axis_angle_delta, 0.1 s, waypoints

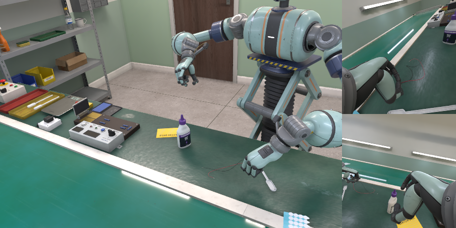R 495 -127 978, 14 48 -86, 94 21 27, 28, tips 16 17 107, 16 77 108, 6 44 75, -10 40 66. L 578 278 805, -8 -24 -97, -95 30 0, 0, tips 17 -38 106, 20 -51 108, 6 -44 68, -10 -42 61. Camera 1205 736 1488, -49 -72 -50, -79 61 -10

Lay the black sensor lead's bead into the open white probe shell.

right position: 0.0 0.0 0.0; gripper: 2.8; thumb: 0.0 0.0 0.0; index: 0.0 0.0 0.0; middle: 0.0 0.0 0.0; ring: 0.0 0.0 0.0
left position: -0.9 2.4 -0.2; rotation: 0.00 0.06 -1.00 5.0; gripper: 0.1; thumb: 0.1 -0.2 -0.1; index: 0.0 0.3 -0.2; middle: 0.0 0.0 0.0; ring: 0.0 0.0 0.0
